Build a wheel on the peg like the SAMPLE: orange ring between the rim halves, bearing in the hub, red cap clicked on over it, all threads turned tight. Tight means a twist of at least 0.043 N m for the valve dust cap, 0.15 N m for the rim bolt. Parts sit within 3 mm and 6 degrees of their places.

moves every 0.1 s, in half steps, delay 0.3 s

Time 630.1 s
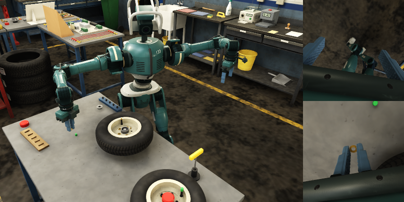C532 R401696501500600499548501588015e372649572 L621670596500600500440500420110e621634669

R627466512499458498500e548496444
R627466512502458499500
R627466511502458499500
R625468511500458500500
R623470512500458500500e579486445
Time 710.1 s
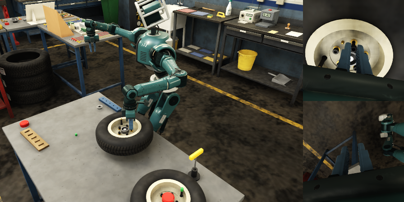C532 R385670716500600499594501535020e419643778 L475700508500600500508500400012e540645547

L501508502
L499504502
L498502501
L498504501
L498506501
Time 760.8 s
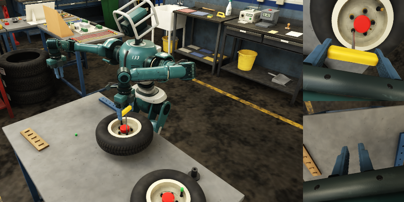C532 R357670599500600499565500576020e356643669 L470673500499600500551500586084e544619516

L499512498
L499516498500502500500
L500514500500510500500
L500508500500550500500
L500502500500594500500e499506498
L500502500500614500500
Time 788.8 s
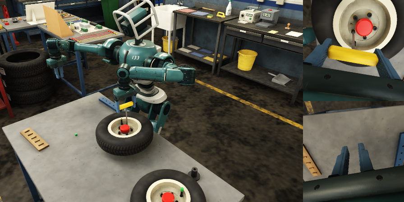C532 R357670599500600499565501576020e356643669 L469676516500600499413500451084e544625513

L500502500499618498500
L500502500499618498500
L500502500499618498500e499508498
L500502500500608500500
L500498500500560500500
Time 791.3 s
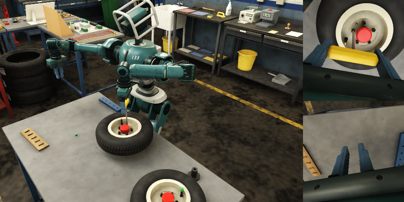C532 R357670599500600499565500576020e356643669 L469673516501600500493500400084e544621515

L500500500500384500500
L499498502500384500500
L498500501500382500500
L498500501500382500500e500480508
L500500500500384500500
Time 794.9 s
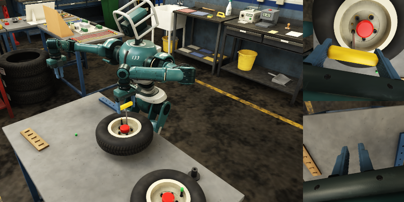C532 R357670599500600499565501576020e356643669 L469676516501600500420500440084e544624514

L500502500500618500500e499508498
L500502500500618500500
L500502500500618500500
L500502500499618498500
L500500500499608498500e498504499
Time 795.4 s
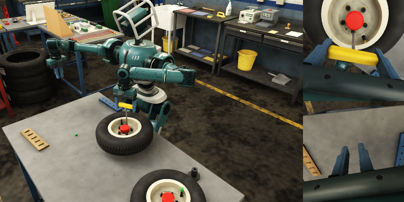C532 R357670599500600499565501576020e356643669 L469676516500600499411500546084e544627513

L500498500500558500500
L500494500500508500500
L500488500499492498500
L500482500499488498500
L500486500500450500500
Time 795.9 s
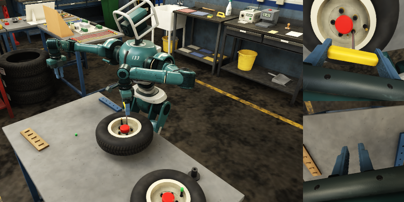C532 R357670599500600499565500576020e356644669 L468676517499600500471500596084e544629512

L499492498500406500500
L501498498500388500500e501486504
L502500499498384501500
L501500502498384501500
L500500500500384500500e501488504
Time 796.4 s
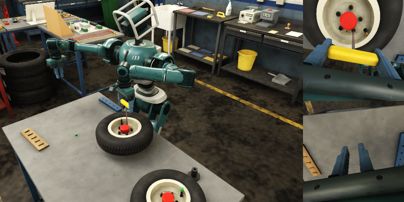C532 R357670599500600499565501576020e356644669 L468673516500600500429500570084e543627513

L500500500500384500500
L500498500498384501500
L501498502498384501500e502486506
L502500499501384502500
L500500500501384502500
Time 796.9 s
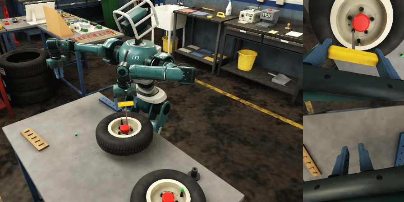C532 R357670599500600499565500576020e356643669 L469674516501600499405501469084e543624514

L500500500500382500500e500482506
L501500502499382498500
L501498502500384500500
L500500500498384501500
L500500500498384501500e498484507
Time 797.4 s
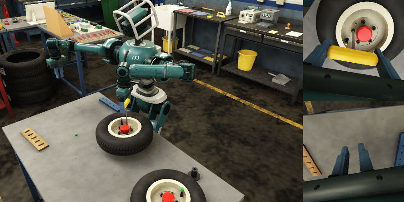C532 R357670599500600499565501576020e356643669 L469674516501600500485500401084e544620515

L501500502500384500500
L499498502500384500500
L500500500500384500500e498482509
L500500500500384500500
L500498500500382500500
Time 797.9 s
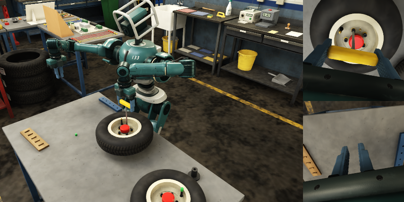C532 R357670599500600499565501576020e356643669 L469673517501600501581500441084e544617517

L498500501500382500500e496480509
L498500501499384498500e497488505
L498498501499392498500
L500500500500432500500
L500500500500476500500
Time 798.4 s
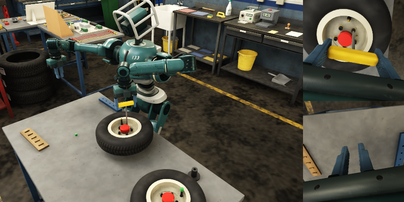C532 R357670599500600499565501576020e356643669 L469674517500600501589500545084e544612519

L500500500500496500500
hold
hold
L502506499
L502512499500502500500
L502514499500504500500
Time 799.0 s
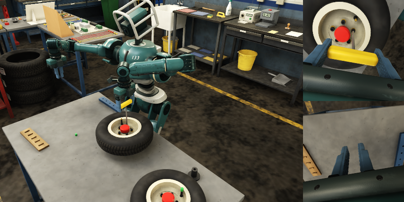C532 R357670599500600499565500576020e356643669 L468673517500600501563500577084e543611519

L500512500499512502500
L500508500499552502500
L500502500500594500500
L500502500500614500500
L500502500500618500500
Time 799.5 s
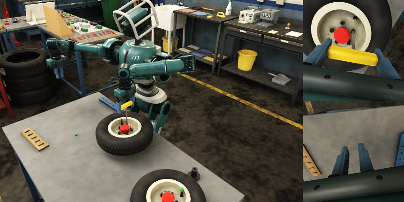C532 R357670599500600499565501576020e356643669 L469676517499600501567500574084e544613519

L502502499500618500500e500514494
L502502499500618500500
L502502499500618500500
L500502500500618500500e501512496
L500502500500618500500
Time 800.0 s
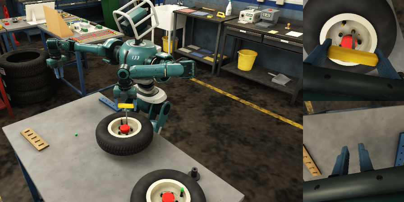C532 R357670599500600499565501576020e356643669 L469676517500600501599500483084e544618516

L499500498500620500500
L501500498500618500500e501510496
L501500498500618500500
L500500500500618500500
L500500500500618500500e499512496
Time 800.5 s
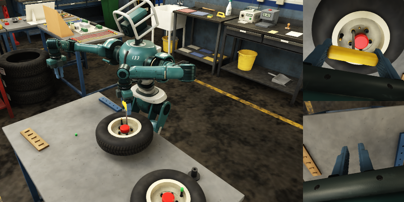C532 R357670599500600499565500576020e356644669 L469677517501600500528500404084e544622515

L500500500500618500500
L500500500500618500500e499508498
L500500500499618498500
L500500500499618498500
L500500500499618498500e501506498
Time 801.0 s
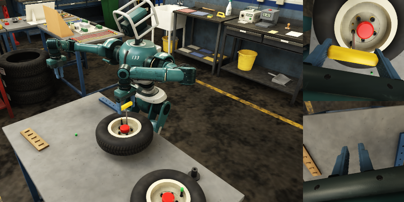C532 R357670599500600499565500576020e356643669 L469677516500600499426500433084e544625514

L500500500499618498500
L500500500499618498500
L500500500499618498500e501508498
L500502500499618498500
L500500500499610498500
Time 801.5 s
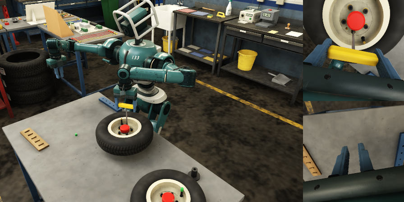C532 R357670599500600499565501576020e356643669 L469677516499600499407500536084e544627513

L500498500
L502492499500508500500
L502486499500492500500
L500484500499488498500
L500490500499450498500e497484503
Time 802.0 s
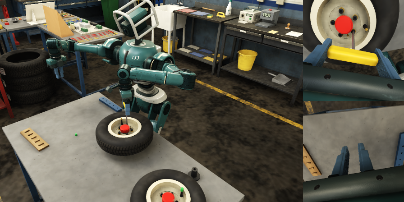C532 R357670599500600499565500576020e356643669 L469677517499600500473500596084e544630512

L499494498500408500500e503482505
L499494498499388502500
L500498500500384500500
L500500500500384500500
L500500500500384500500e501488504
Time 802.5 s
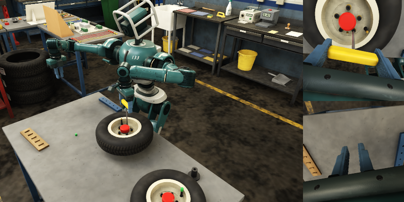C532 R357670599500600499565501576020e356643669 L469674516500600500438500579084e544627513

L500500500501384502500
L500498500501384502500e503486505
L502500499500384500500
L502500501500384500500
L501500502500384500500e503486505
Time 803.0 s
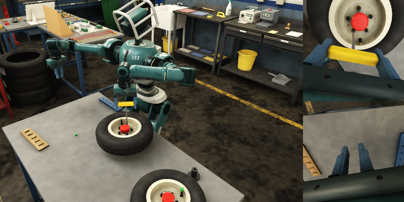C532 R357670599500600499565500576020e356643669 L469674516500600499402500482084e544625514

L501498502500382500500
L500498500500384500500
L500500500500384500500e502486506
L500500500500382500500
L501500502500384500500
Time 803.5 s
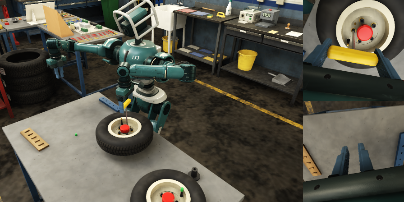C532 R357670599500600499565501576020e356643669 L469674516501600500472500404084e544621515

L501500502500384500500e502486506
L498500501500384500500
L498498501500384500500
L498500501500382500500e500484508
L500500500500384500500
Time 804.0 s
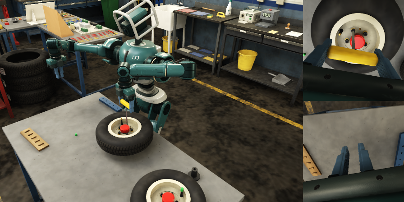C532 R357670599500600499565500576020e356643669 L469674517500600501572500431084e544618516

L500500500500384500500
L500500500500384500500e496480509
L500498500500392500500
L498498501500432500500
L500500500500476500500
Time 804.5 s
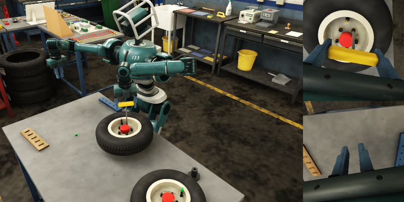C532 R357670599500600499565500576020e356644669 L469674517499600501594500533084e544614518

hold
L500500500500498500500
hold
hold
L500506500500502500500
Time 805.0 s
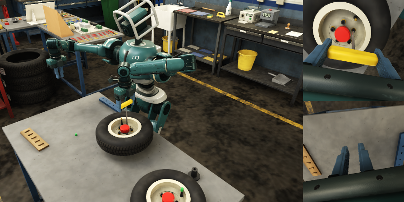C532 R357670599500600499565500576020e356643669 L469674517499600500565500576084e544611519

L500512500
L500516500502504499500
L501514502502512499500
L500508500500552500500
L501502502500594500500e500512494
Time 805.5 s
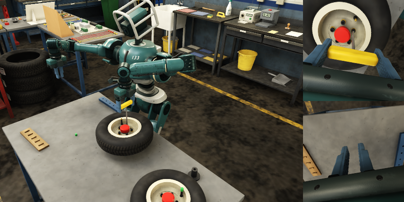C532 R357670599500600499565500576020e356643669 L469675517499600500565500576084e544612519

L502502499500614500500
L502502499500618500500
L502502499500618500500e500514494
L502502499500618500500
L500502500500618500500
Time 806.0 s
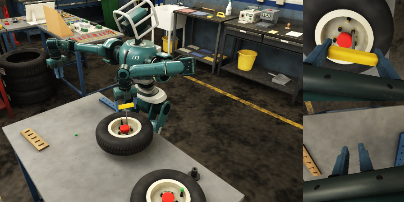C532 R357670599500600499565501576020e356643669 L469677517500600501597500525084e544615517

L500502500502618499500e498512494
L499502498502620499500
L500502500501618502500
L500502500501618502500e501514496
L500502500502620499500
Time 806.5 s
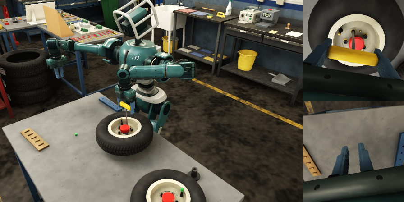C532 R357670599500600499565501576020e356643669 L469677517501600501565500424084e544619516

L499502498502620499500
L500502500502618499500e501508498
L500502500502618501500
L500502500500618500500
L498502501500618500500
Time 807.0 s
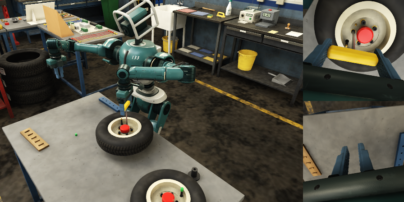C532 R357670599500600499565500576020e356643669 L469677516501600500460500408084e544623514

L498502501502614499500e499504498
L500502500502594499500
L500502500500570500500
L501502502500560500500
L500500500500558500500
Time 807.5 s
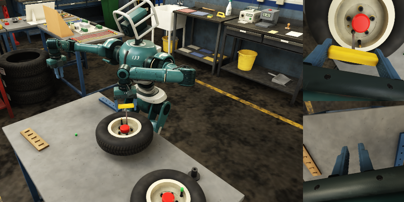C532 R357670599500600499565501576020e356643669 L469677516500600499400500494084e544625513

L500500500502558499500
L500500500502558499500
L501502502500558500500
L500500500500500500500
hold
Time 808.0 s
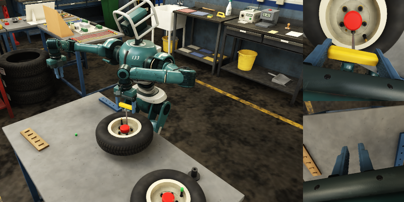C532 R357670599500600499565500576020e356643669 L469677516499600500415500552084e544627513

hold
hold
hold
L500500500500502500500
L500500500500516500500
L500500500500530500500
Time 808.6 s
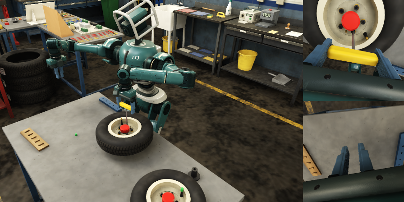C532 R357670599500600499565500576020e356643669 L469677516499600500421500561084e544628513

L500500500500536500500
L500500500500534500500
L500500500498524499500
hold
hold
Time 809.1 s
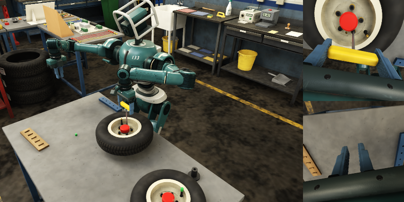C532 R357670599500600499565501576020e356643669 L469677516499600500435499576084e544629512

L500500500500494500500e501492502
L500500500500484500500
L500500500500480500500
L500498500500482500500
L500484500500488500500
